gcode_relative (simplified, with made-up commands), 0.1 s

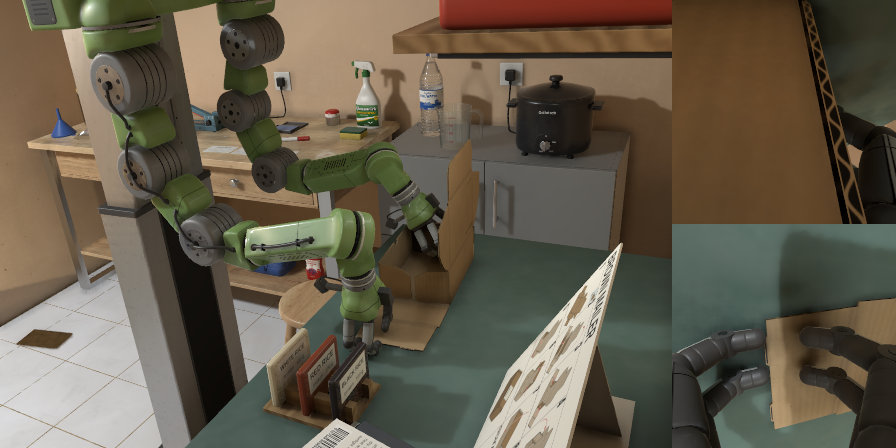R 500 -176 3, -1 25 -97, -3 97 25, 25, tips 18 -21 130, 18 20 130, -18 21 130, -18 -21 130. L 543 183 17, 57 8 -82, -6 100 6, 5, tips 19 11 129, 18 -10 129, -18 -10 130, -18 11 130. Base. Camera 911 -1049 672, -43 81 -41, 90 43 -9

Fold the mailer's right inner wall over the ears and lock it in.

T1 G91 G1 X0.4 Y1.5 Z2.5
T1 M100 (thumb) 1.0 -0.3 0.4
T1 M100 (ring) 0.0 0.4 0.9
T2 G91 G1 X0.0 Y0.0 Z0.0 A0.0 B0.0 C0.0 S0.0
